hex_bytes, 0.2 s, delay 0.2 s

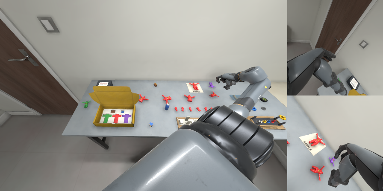R 603 514 536, 20 98 7, -18 -4 98, 23, tips 17 19 108, 26 73 109, 6 44 75, -13 40 67. L -525 217 128, 43 45 78, 90 -14 -41, 96, tips 17 13 122, 29 -106 123, 6 -107 125, -18 -107 121. Base. Head -35 50. Camera 646, 0 77 64, 100 0 0

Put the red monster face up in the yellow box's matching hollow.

8367F890180580A805C22800800800800800800800800800800800800800800800800800800000800800800800800800800800800800800800800800800800800
